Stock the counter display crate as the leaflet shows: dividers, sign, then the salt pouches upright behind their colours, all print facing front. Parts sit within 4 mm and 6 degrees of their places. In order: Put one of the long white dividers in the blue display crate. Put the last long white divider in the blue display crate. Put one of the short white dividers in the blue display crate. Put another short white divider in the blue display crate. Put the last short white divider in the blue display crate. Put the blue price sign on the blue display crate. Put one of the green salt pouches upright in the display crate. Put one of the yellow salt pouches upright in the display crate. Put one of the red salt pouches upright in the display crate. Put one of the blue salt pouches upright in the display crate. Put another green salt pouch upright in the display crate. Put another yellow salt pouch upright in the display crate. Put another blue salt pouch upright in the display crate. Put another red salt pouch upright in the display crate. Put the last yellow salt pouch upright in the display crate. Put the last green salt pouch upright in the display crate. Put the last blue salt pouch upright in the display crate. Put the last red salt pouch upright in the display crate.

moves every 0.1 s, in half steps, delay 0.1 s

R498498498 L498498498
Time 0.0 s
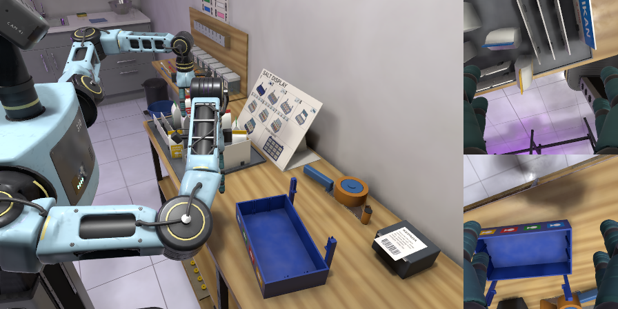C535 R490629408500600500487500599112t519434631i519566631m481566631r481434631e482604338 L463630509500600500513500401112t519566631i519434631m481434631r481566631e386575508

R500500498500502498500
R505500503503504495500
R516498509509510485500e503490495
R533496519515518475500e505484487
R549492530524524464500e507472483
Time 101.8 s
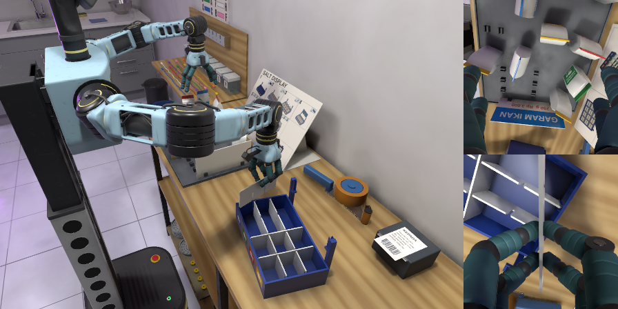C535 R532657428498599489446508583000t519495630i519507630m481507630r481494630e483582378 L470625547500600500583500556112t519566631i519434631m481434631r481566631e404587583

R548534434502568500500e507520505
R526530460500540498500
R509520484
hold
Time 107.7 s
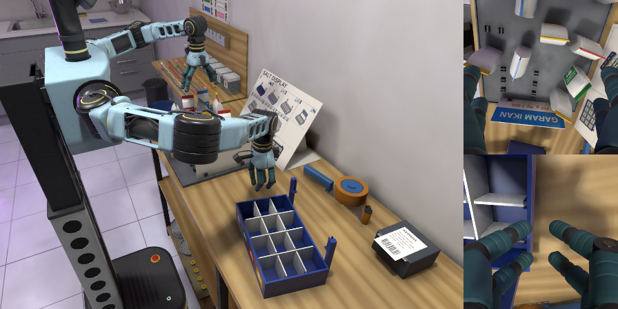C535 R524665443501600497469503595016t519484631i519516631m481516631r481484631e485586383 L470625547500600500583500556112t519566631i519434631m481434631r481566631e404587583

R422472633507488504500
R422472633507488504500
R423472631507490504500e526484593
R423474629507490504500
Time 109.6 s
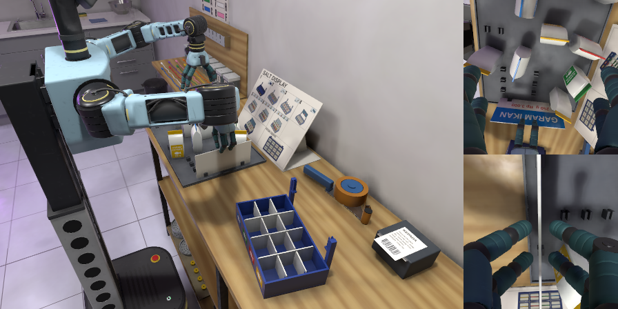C535 R495665493498600505455495589016t519484631i519516631m481516631r481484631e494586417 L470625547500600500583500556112t519566631i519434631m481434631r481566631e404587583

hold
hold
R498508500
R498518500
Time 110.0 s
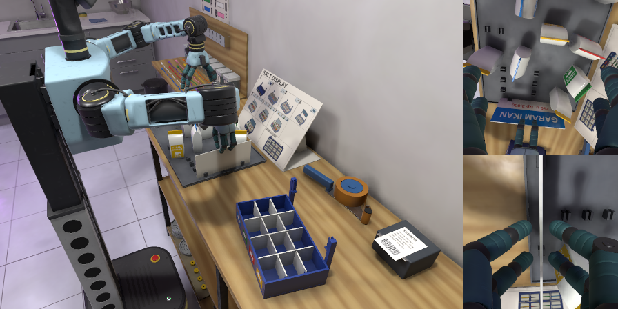C535 R495665493498600505455495589016t519484631i519516631m481516631r481484631e494586417 L470625547500600500583500556112t519566631i519434631m481434631r481566631e404587583

R498526500
R498524500
R498516500
hold
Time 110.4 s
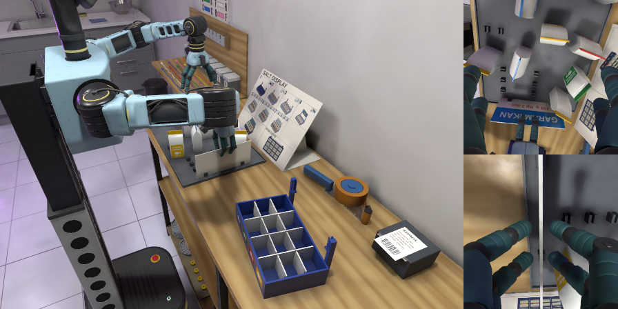C535 R495670493497600505455495589016t519484631i519516631m481516631r481484631e494588418 L470625547500600500583500556112t519566631i519434631m481434631r481566631e404587583

hold
R498500498
hold
Rt500505500i500495500m500495500r500504500
hold
Rt500505500i500495500r500504500
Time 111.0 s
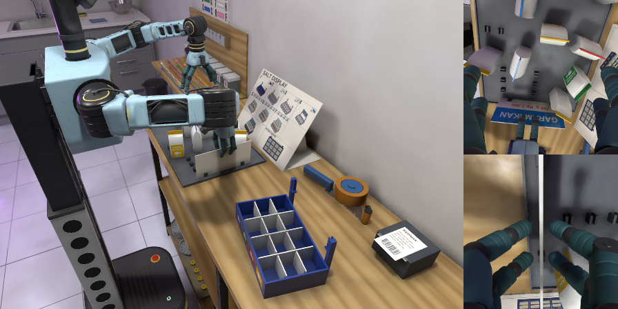C535 R495670493498600505455495589012t519486631i519514631m481514631r481485631e494588418 L470625547500600500583500556112t519566631i519434631m481434631r481566631e404587583

Rt500505500i500495500m500495500r500504500
Rt500505500i500495500m500495500r500504500
Rt500505500i500495500m500495500r500504500
Rt500505500i500497500m500495500r500504500
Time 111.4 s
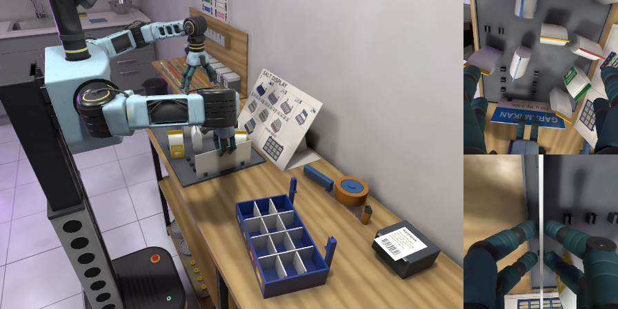C535 R495670493498600505455495589001t519492631i519509631m481509631r481490631e494588418 L470625547500600500583500556112t519566631i519434631m481434631r481566631e404587583

R498500500t500500499i500500499m500501500r500504501
R498500500500502500500t500500499i500500499m500501499r500505500
R498494500t500511495i500484493m500485493r500513494
R498484500t500520490i500470483m500470483r500525484
